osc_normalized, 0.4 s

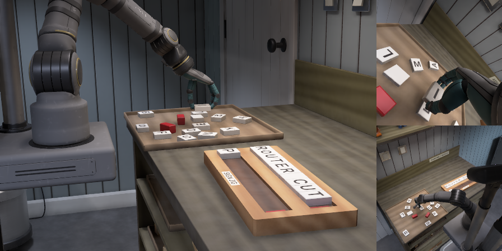R 458 244 74, 0 0 -100, 100 -9 0, 42, tips 13 12 105, 18 66 105, 4 66 106. Base. Camera 99 -1239 369, 20 95 -23, 98 -21 -3

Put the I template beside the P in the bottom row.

[0.231, -0.571, 0.005, 0.007, 0.001, 0.029, 0.32, 0.000, 0.000, 0.000, 0.000, 0.000, 0.000, 0.000, 0.000, 0.000, 0.000, 0.000, 0.000]
